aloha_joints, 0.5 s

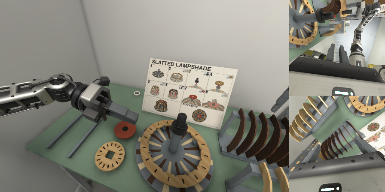R joints 137 85 -118 113 -79 105 -105, 340 -400 272, 1 0 -100, 72 70 1, 110. L joints 76 60 -84 118 -27 48 -6, 327 42 271, -25 -93 -25, -35 -15 92, 16. Torso joints 420. Base. Head 2 38. Camera 126 4 505, 78 3 -62, 4 -100 0
[1.332, 1.047, -1.461, 2.068, -0.471, 0.841, -0.108, 0.14, 2.393, 1.481, -2.063, 1.976, -1.376, 1.837, -1.836, 1.00, 0.420, 0.000, 0.000, 0.000, 0.042, 0.669]

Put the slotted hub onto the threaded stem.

[0.615, 1.246, -1.345, 2.093, -0.007, 0.759, -0.913, 0.14, 2.392, 1.481, -2.063, 1.977, -1.377, 1.837, -1.835, 1.00, 0.420, 0.000, 0.000, 0.000, 0.042, 0.669]
